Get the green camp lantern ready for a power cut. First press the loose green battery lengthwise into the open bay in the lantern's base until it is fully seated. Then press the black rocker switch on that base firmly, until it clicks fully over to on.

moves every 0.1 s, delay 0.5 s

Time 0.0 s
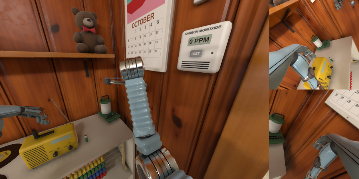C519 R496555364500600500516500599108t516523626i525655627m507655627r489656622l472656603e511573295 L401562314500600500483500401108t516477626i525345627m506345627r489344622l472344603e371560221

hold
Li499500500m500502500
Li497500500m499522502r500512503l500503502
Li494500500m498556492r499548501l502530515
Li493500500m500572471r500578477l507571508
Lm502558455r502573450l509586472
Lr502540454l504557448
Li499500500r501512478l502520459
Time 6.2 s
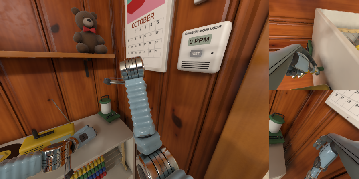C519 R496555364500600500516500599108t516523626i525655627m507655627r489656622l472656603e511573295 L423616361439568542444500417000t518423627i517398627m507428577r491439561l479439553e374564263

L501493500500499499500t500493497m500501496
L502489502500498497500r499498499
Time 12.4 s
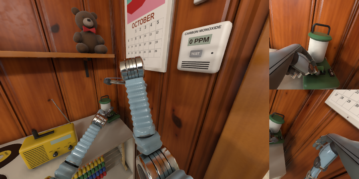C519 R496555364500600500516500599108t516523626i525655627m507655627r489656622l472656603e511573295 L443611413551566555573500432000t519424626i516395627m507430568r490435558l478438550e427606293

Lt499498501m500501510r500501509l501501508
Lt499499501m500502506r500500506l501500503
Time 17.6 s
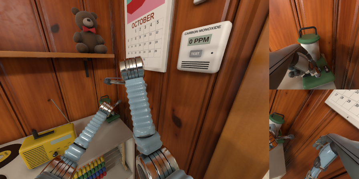C519 R496555364500600500516500599108t516523626i525655627m507655627r489656622l472656603e511573295 L449606413539585535569498427004t517431629i516392627m506429579r491437571l479440562e430596303

hold
L499512500i498496503
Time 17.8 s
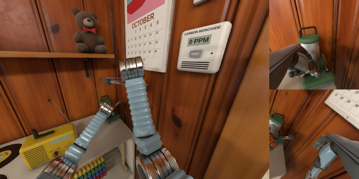C519 R496555364500600500516500599108t516523626i525655627m507655627r489656622l472656603e511573296 L449607413539585536569499428003t517431629i517393626m506429579r491437571l479440562e430596304

L499512500i498495503
hold
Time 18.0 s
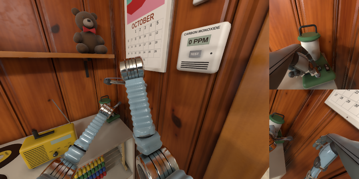C519 R496555364500600500516500599108t516523626i525655627m507655627r489656622l472656603e511573296 L448609413539585536569499427003t517431629i517394626m506429579r491437571l479440562e430597303

L499511500i498494503
L499507499i498493503
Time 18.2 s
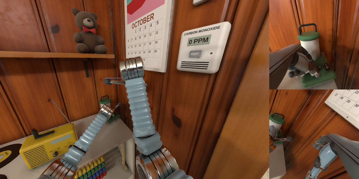C519 R496555364500600500516500599108t516523626i525655627m507655627r489656622l472656603e511573296 L448610414539585537569500427002t517431629i517394626m506430579r491437571l479440562e430598303

L499501499
L498491498i498493503e496494504
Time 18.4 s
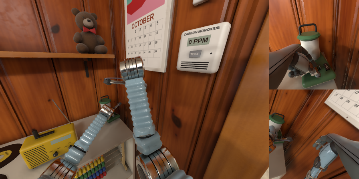C519 R496555364500600500516500599108t516523626i525655627m507655627r489656622l472656603e511573296 L448610414539585537569500427002t517431629i517395626m506430579r491437571l479440562e430598302

L496482497i498494502e494491505
L495479497i499500500
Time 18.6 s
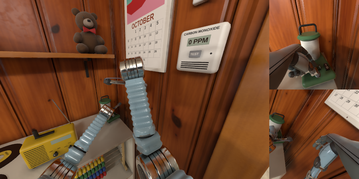C519 R496555364500600500516500599108t516523626i525655627m507655627r489656622l472656603e511573296 L448610414539585537569500427002t517431629i517394626m506430579r491437571l479440562e430598302

L496482497i501504498
L498491498i501505498
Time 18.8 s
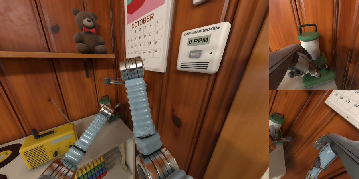C519 R496555364500600500516500599108t516523626i525655627m507655627r489656622l472656603e511573296 L449609413539585536569499427003t517430629i517393627m506430579r491437571l479440562e430598302

L499498499
hold
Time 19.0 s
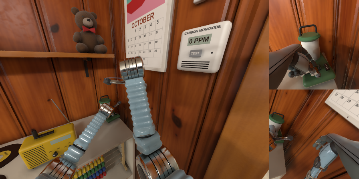C519 R496555364500600500516500599108t516523626i525655627m507655627r489656622l472656603e511573295 L448606412539585535569498428006t517431629i515387630m506430579r491437571l479440562e429596303

hold
hold
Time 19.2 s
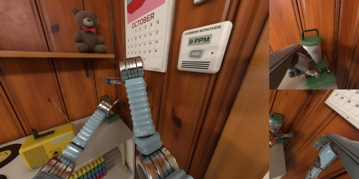C519 R496555364500600500516500599108t516523626i525655627m507655627r489656622l472656603e511573295 L447603412539585535569498428006t517431629i515387629m506429579r491437571l479440562e429595303

R500500500
hold
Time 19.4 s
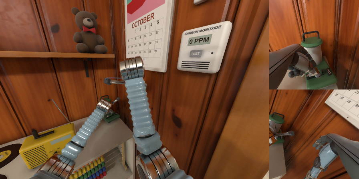C519 R496555364500600500516500599108t516523626i525655627m507655627r489656622l472656603e511573295 L447601411539585535569498428005t517432629i516390628m506429579r491437571l479440562e428594304

hold
hold
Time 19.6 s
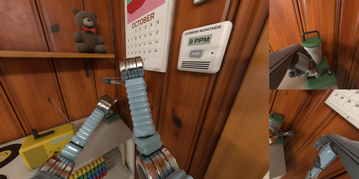C519 R496555364500600500516500599108t516523626i525655627m507655627r489656622l472656603e511573295 L447601411539585535569498428005t517431629i516391628m506429579r491437571l479440562e428594304

hold
hold
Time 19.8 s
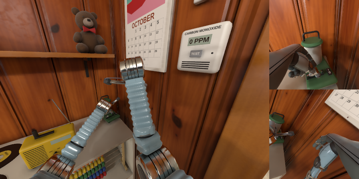C519 R496555364500600500516500599108t516523626i525655627m507655627r489656622l472656603e511573295 L447601411539585535569498428005t517431629i516391628m506429579r491437571l479440562e428594304

hold
hold
